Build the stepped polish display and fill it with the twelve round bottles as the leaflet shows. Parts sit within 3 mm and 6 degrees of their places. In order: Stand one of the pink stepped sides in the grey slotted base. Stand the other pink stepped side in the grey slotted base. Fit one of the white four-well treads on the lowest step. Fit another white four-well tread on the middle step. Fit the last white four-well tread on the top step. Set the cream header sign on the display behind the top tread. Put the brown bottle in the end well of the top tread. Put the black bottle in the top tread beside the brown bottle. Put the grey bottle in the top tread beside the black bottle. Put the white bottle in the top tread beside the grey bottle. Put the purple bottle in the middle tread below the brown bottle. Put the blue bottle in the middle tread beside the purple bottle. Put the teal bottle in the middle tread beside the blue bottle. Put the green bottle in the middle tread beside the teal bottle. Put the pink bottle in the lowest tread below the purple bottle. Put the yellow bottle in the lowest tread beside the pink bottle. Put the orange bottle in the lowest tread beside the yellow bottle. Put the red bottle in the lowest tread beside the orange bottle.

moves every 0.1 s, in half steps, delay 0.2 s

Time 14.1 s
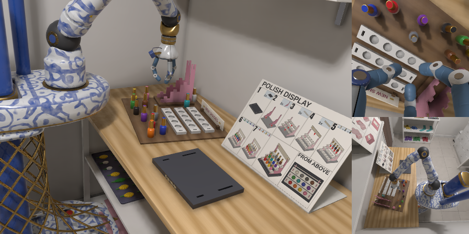C525 R504608577499600499466500594030t500477646i520511646m480511646e474504517

R522524606e545556573
R522526604501502498500e545566567
R520530598501502498500e544576561
R516538574e531568552
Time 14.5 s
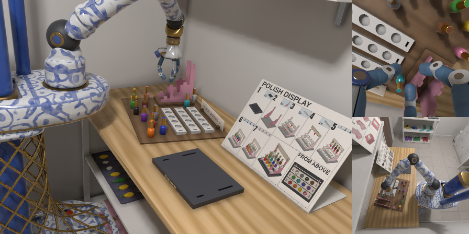C525 R508614600499600499468501595030t500477646i520511646m480511646e484516534

R512546549
R506548523
R503544505
R501528498
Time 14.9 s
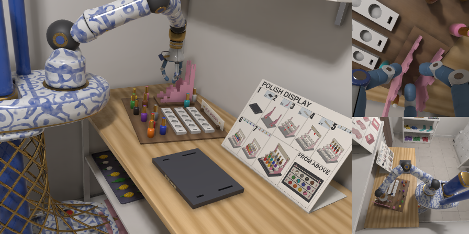C525 R511623614499600499469501595030t500477646i520511646m480511646e490528543

hold
hold
R500498500
hold
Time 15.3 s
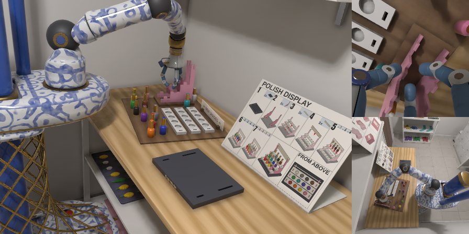C525 R511628614500600500469500595030t500477646i520511646m480511646e490530544

hold
R509508504t500504500i496498500m504498500
R520516507t500507497i491495496m509495496
R525522508500498500500t500501500i499500500m501500500
R522522507t500503499i495498498m505498498
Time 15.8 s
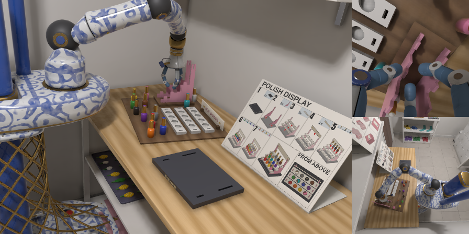C525 R513629615500600500469500595025t500480646i518510646m482510646e491531544

R514524505t500511495i486492492m514492492
R507526502t500500501i499500500m501500500
R502528501t500505498i493496497m507496497
R502526500t500501500i500498501m500500501
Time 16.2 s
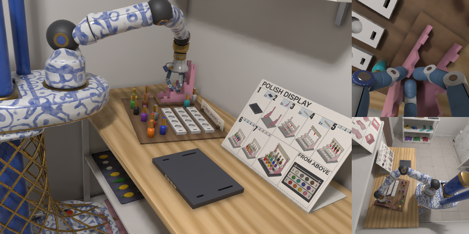C525 R517634616500600499468500595005t500487643i508506641m492505641e492536546

R500524498m498501504
Rt500501500i501500501m494503506
Rt500500501i501501501m493504508
R497518497i502502501m491505508
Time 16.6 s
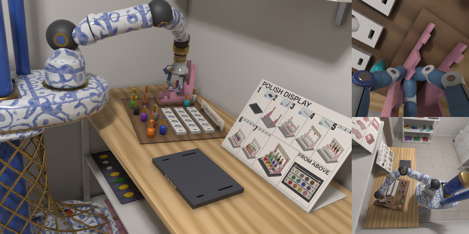C525 R517636617501600500468500595004t500485644i510505643m497502636e492538547

R497516497t500499500m493504507
R497506497t500501500i500499500m498502503
R497494497t500500499i499499499m500501500
R498484499t500500499i500500499m499501500
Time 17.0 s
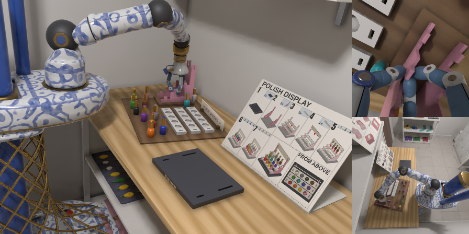C525 R517636616501600500468500595006t500484645i511506644m497501636e492538547

R498476499t500498499i501501500m499501500
R498482499t500498500i503502500m498501500
R500492500t500497501i505503501m496502503
Rt500497501i506503502m491505506
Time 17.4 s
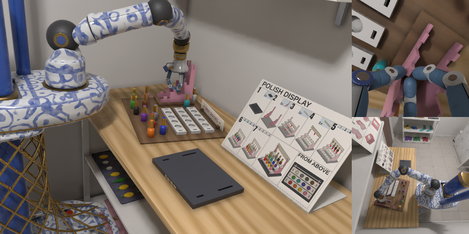C525 R517633616500600500468500595007t500483645i511506643m496502637e492537546

R500500500t500497501i505503502m490506507
Rt500497501i504503502m491506506
Rm493504504
Rt500496501i504503501m493504502
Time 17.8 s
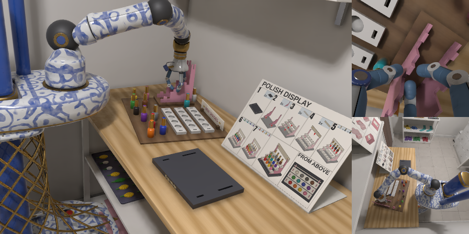C525 R517633616500600500468500595023t500479646i518510646m485508644e492536546

R496500501t500495500i505503500m494504501
R494500501t500496500i504502500
hold
hold
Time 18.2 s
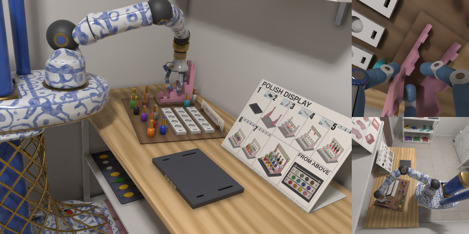C525 R516633616500600500468500595035t500474646i522513646m479513646e492536546

Rm499500500
hold
hold
hold
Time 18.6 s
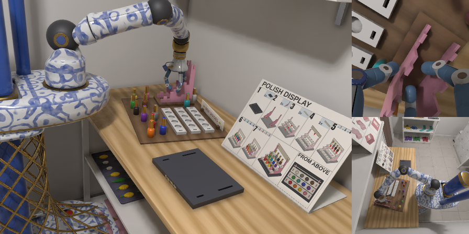C525 R516633616500600500468500595037t500473646i523513646m477513646e492536546

hold
hold
hold
hold
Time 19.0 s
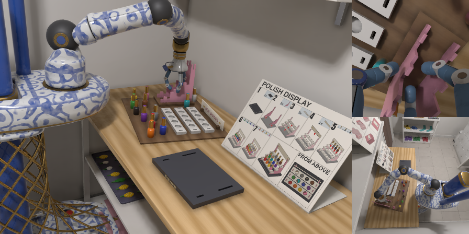C525 R516633616500600500468500595038t500473646i523513646m477513646e492536546

R500510498t500501500i499500500m501500500
R501522498
R504528499500498500500t500508497i490494496m510494496
R504524499t500502500i499499500m501499500
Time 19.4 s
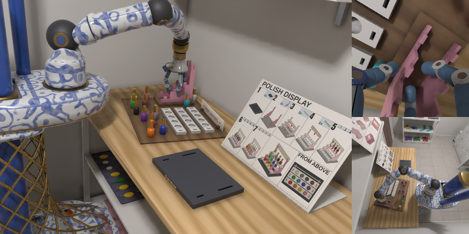C525 R516634616500600500468500595037t500474646i523513646m477513646e492536546

R501514498t500503499i497498499m504498499
Rt500512495i485492493m515491493
Rt500501500i499499500m501499500
R500500500t500507498i490494496m509495496
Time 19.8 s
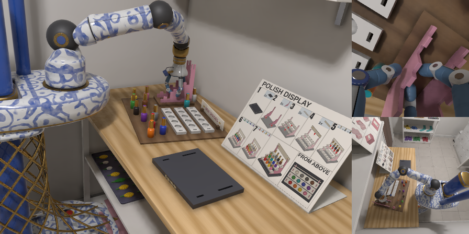C525 R517638616500600500467500594019t500481644i515509643m485509644e493539547

Rt500493504i509505505m491505505
hold
Rt500495503i506504504m494504504
Rt500504501i498499501m502499501
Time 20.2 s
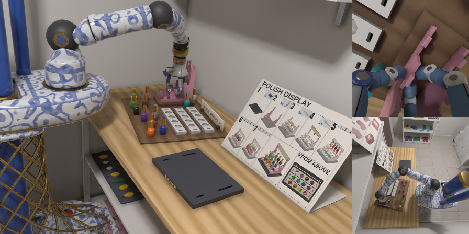C525 R517639616500600500467500594018t500481645i514508644m486508644e493539547

hold
Rt500506500i496497500m505497500
Rt500506500i496497500m504497500
Rt500506500i496497500m504497500
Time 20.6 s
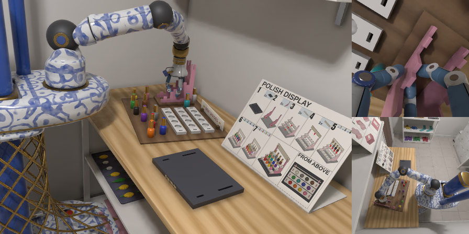C525 R517639616500600500467500594019t500483647i515509647m485509647e493539547

Rt500506500i495497500m505497500
Rt500501500i495497500m501500500
Rt500500499i494497499
Ri494496499
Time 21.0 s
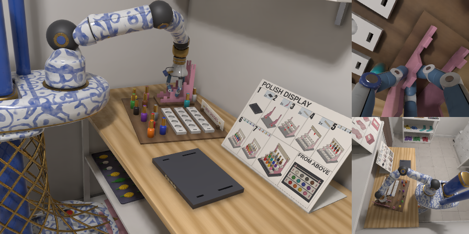C525 R517638616500600500467500594010t500488648i511507648m489507648e493539547

Rt500504498i497497498m502498499
Rt500516492i484489488m517490489
Rt500527484i472482475m529483477
Rt500532478i467478466m532480469
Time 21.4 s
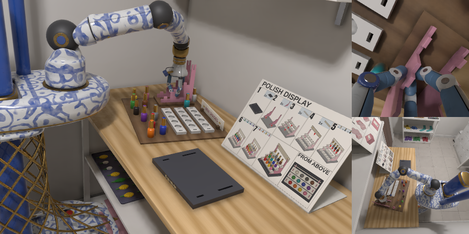C525 R517639616500600500467500594007t500487647i507506647m490506647e493539547

Rt500531478m530480471
Ri469479468m530480470
hold
hold
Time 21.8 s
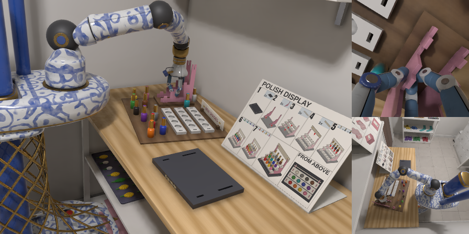C525 R517639616500600500467500594001t500490646i505505645m494505644e493539547

hold
R500496500
R500480500
R500462498
R498440490
R495422479500498500500i468479467e487446472
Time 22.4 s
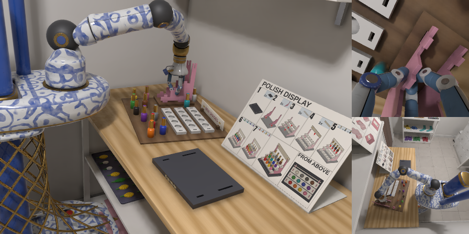C525 R517636616500600499467501594001t500490646i505506645m495505644e493538547

R495422464e484442461
R498432449500498502500e485448448
R505456429500496502500
R511478411500496500500
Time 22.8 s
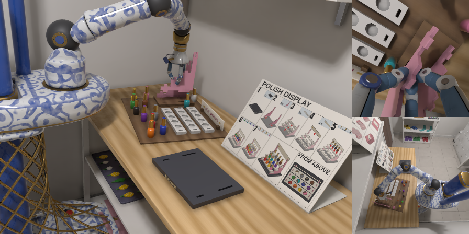C525 R516620610500600500466500594001t500490646i504506645m495506644e490528541

R516494399500496500500
R517500395
R517506393498496500500
R517506395
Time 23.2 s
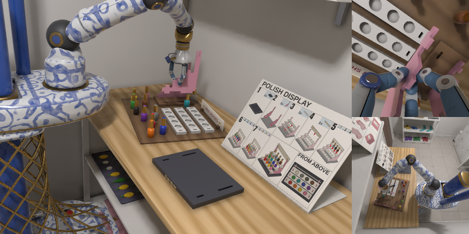C525 R519616587500600501463499593001t500490646i504506645m495506644e487520520

R517506395498496500500
R519508394
R519508394500496500500e474494436
R517506395500496500500
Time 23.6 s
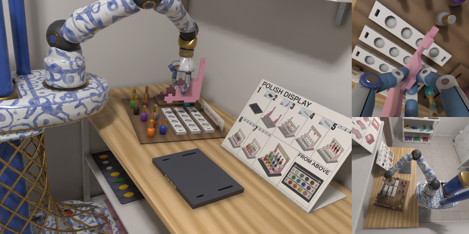C525 R522618567500600500461500592001t500490646i504506645m495506644e483519507

R517504395498496500500
R517506395498496500500
R517508395500496500500
R517506395500496500500
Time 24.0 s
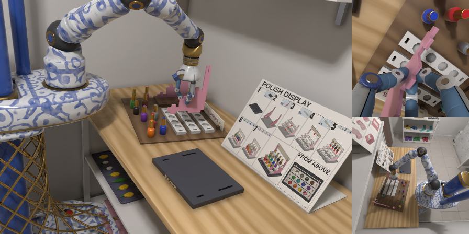C525 R526619544500600500458500591001t500490646i504506645m495506644e477518493

R517506395500496498500
R520506396498496499500
R519506394
R519506394500496500500
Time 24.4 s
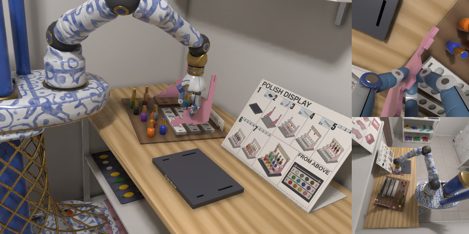C525 R529621521500600500455500590001t500490646i504506645m495506644e470521480

R517506395e477516465
R517506395500496498500
R519506394
R519506394498498499500
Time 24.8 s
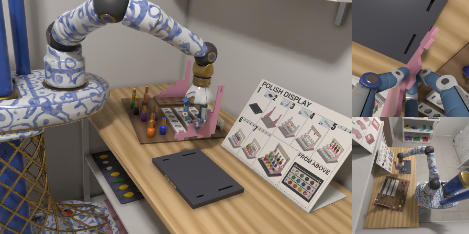C525 R533622498499600501453499588001t500490646i504506645m494506644e465525471

R517506395498498499500
R518508397500496498500
R519508394
R520510396498498500500
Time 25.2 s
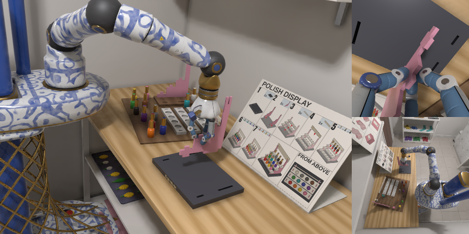C525 R537624475500600500451500587001t500490646i504506645m495506644e461531465

R517514403
R516520414
R510528440
R506534468
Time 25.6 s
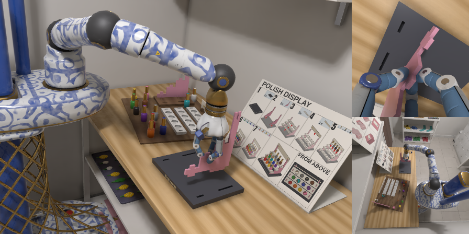C525 R540627453499600501450499587001t500490646i504506645m494505644e462540462

R503522489
R502508500500500498500
hold
R500498500
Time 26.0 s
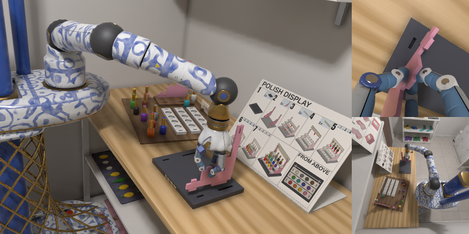C525 R541633446499600500450499587001t500490646i504506645m494506644e464547461

R502498500
R511504501499498496500
R519510503500496494500
R524512504500496494500
R524512504500498494500
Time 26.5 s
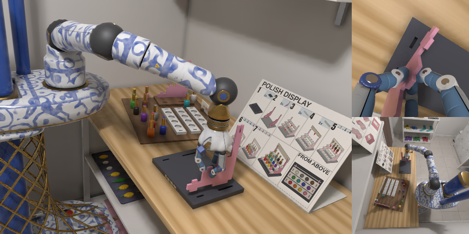C525 R542633446501600500449500586001t500490646i504506645m494506644e465548461

R515510502
R504510501500500498500
R500510500
R500510500
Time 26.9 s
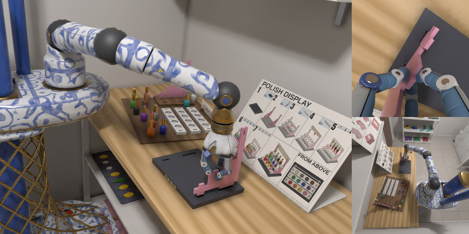C525 R547636447504600500448502585001t500490646i504506645m494506644e467551463

R500510500
R498510500
R498510500
R500510500
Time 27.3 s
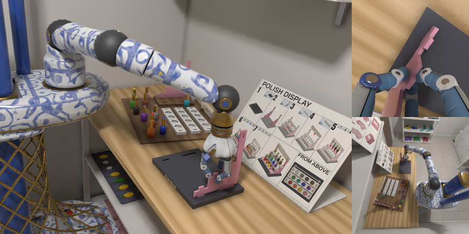C525 R547638447505600500448502585001t500490646i504506645m495506644e467552463

R500508498
hold
hold
Rt500516491i482488486m517489487
